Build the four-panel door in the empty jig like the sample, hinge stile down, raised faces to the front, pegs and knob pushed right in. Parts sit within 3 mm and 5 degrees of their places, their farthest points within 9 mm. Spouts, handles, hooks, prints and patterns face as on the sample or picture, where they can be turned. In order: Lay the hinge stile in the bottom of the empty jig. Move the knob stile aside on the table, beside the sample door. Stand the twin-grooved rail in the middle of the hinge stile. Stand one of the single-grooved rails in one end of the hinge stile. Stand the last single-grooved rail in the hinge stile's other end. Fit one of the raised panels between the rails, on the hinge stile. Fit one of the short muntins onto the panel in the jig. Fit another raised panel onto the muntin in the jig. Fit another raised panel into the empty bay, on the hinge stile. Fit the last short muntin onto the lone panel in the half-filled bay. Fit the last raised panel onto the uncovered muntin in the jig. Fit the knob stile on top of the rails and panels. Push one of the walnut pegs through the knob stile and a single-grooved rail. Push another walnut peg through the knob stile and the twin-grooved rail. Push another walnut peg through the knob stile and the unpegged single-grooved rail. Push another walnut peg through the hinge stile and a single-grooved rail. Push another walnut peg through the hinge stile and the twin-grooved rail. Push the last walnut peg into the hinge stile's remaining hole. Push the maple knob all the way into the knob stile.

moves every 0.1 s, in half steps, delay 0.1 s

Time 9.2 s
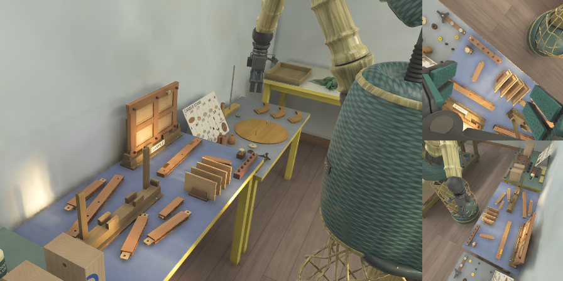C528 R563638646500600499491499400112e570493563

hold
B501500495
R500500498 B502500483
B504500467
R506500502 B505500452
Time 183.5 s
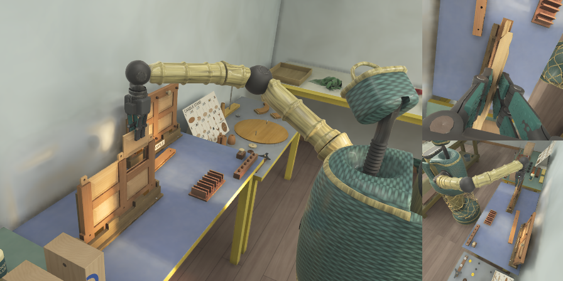C528 R446662561498600497589501454013e558616608

R500506496502500500500
R500516496504500498500
R500540496504500498500
R500560498504500498500
R500566500
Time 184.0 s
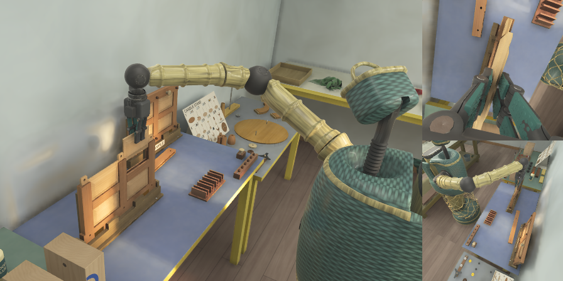C528 R446666560499600499589501454013e557617608

R500558500e499530514
R502542500
R502532500
R500524500
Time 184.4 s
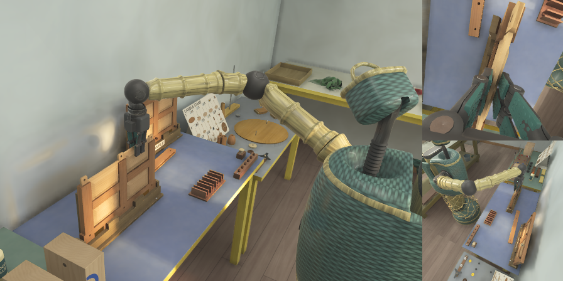C528 R446679560499600500589501454013e556622610

R500524500500500500500
R500524502
R500522502
hold
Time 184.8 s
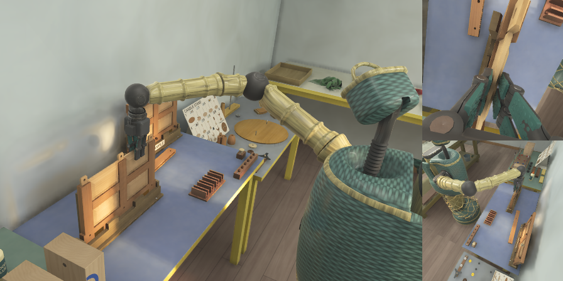C528 R446682560499600501589501454013e556624610

hold
R500518502
R500512502
R500506502
R500502502500500498516
R500500502
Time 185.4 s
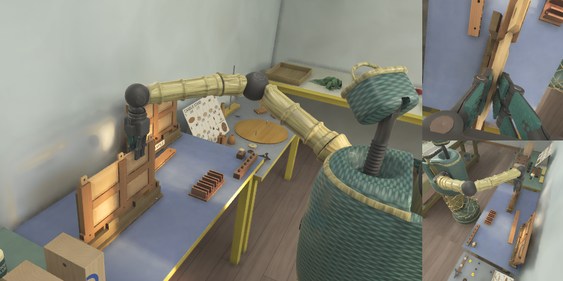C528 R446682560499600500589501454013e556623610

hold
hold
hold
hold
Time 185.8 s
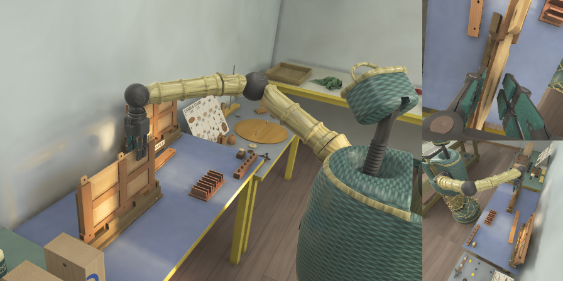C528 R446682561499600500589501454029e556624610

R500494500
R500486498
R502468498
R504452496500500502500
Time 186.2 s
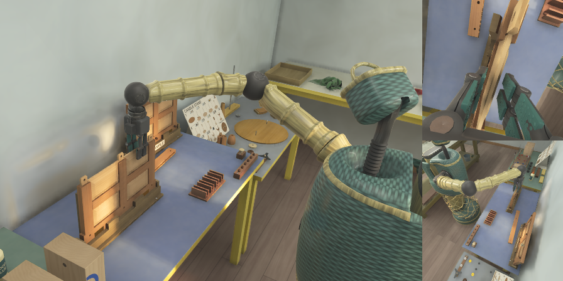C528 R446680560500600501589501454029e556623610

R515444489
R535448480
R561466475e535478524
R583492476e548488541
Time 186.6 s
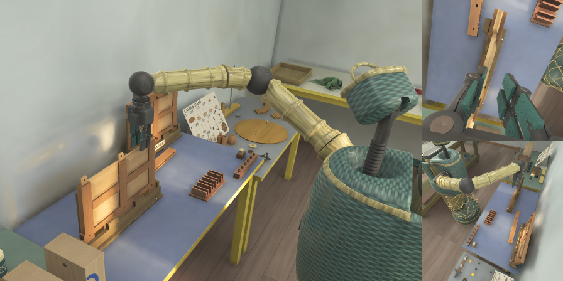C528 R452669558498600501589502454029e560617610

R590518497500498498500
R585538519500498498531
R572552542500498498500
R559558557498498498500
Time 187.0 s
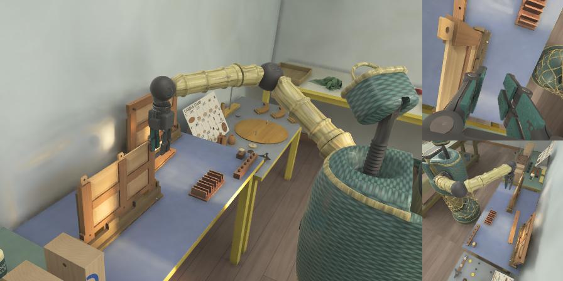C528 R470673559498600501589502455041e571615620

R546560568498498498500e551538557
R534562574500498498500e545544552
R526562579500498498500
R518562579500498498500
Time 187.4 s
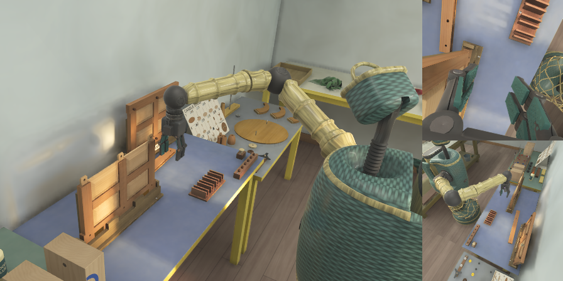C528 R479687574499600501590501457060e583623633

R510560580
R502560580500498500500
R494560580
R488560581502498500500
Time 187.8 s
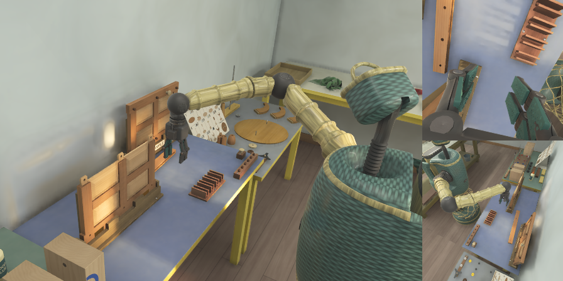C528 R481700591499600500591500458060e590631640

R482558581e503540514
R476556579500498500500
R468556578500498500500
R462554574
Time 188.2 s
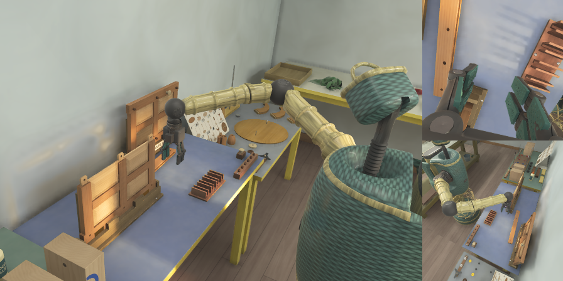C528 R477713610500600499591500459060e592639643

R454554571502498500500
R448550567
R439548563502498502500
R433544560502498502500
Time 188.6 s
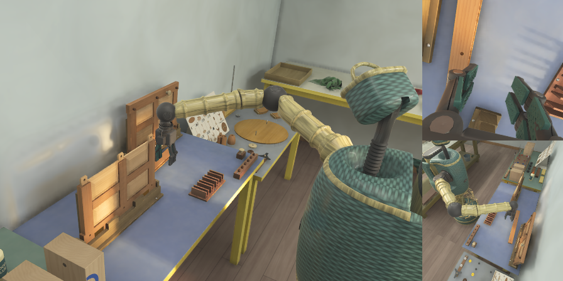C528 R466725625501600500592499461060e585646642

R433536550
R440530537500498502500
R459518522
R477508511
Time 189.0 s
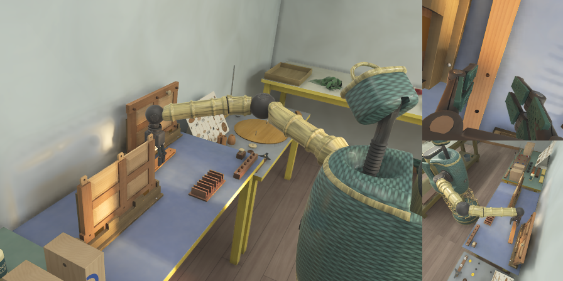C528 R453733636501600499592499462060e572654635

R488500503
hold
R500498498502500500500
hold
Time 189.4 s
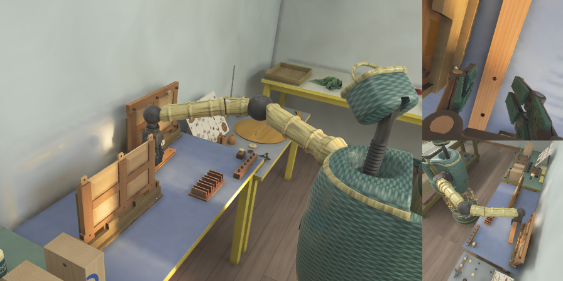C528 R451733637500600499593500462060e570655633

R500500498
R498504498
R500512498
R500526498
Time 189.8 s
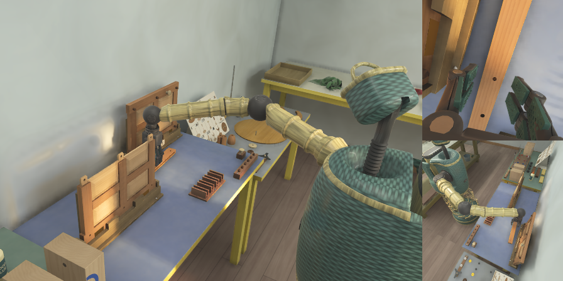C528 R451734637500600500593500462060e569655633

R500536500e498528502
R500536500e500526502
R500530500
R500516498
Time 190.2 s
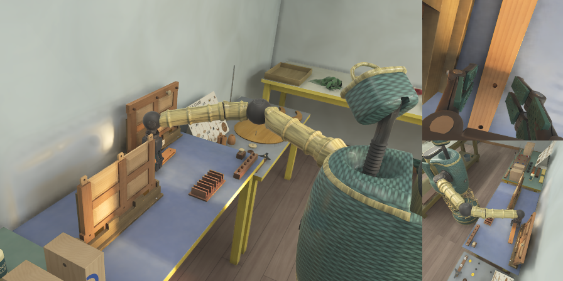C528 R451742637500600500593500462060e569660633

R500508498
hold
hold
hold
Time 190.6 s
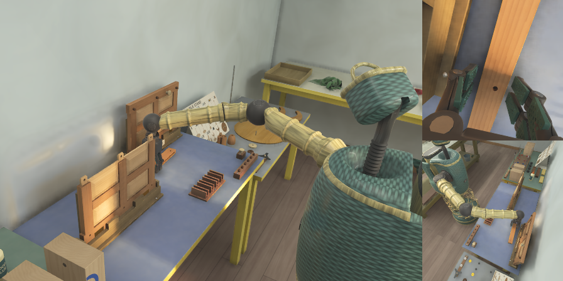C528 R451743637500600500593500462060e569661633

R500498498500500500468
hold
hold
R500500500
hold
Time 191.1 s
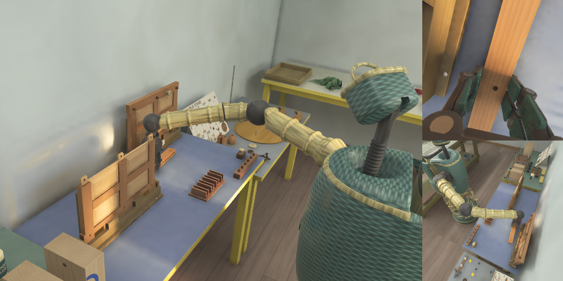C528 R451743637500600500593500462041e569661633

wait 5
R500496500
R500490500
R500470500
R500448500
R496422500
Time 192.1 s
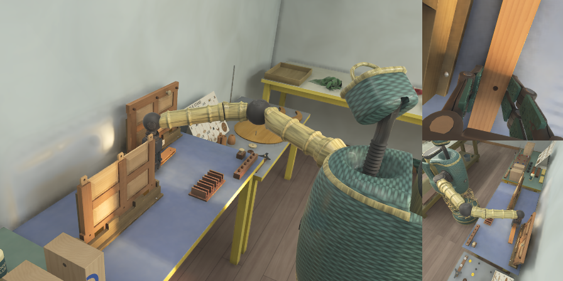C528 R451741637500600500593500462041e569660633

R492404500
R488394503
R490394503
R492392500
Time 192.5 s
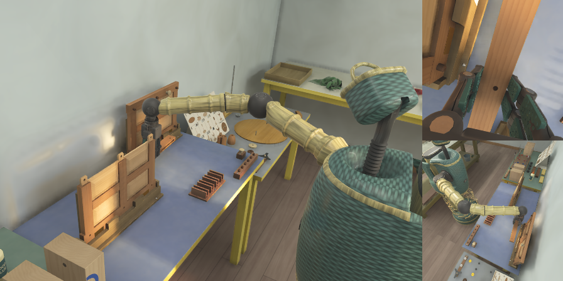C528 R449722638500600500593500462041e569651632

R494392498
R496392498
R498394496
R502394492
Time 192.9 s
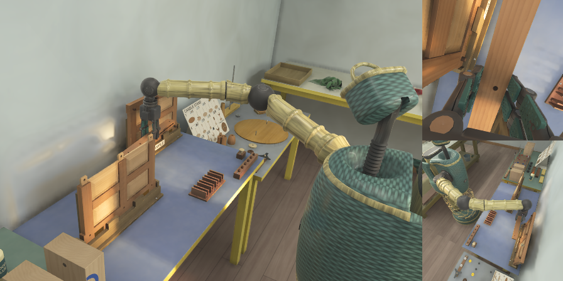C528 R448699638500600500593500462041e568641629

R505396490
R509396487500494500500
R515398481500486500500
R526404471500476500500e520462501
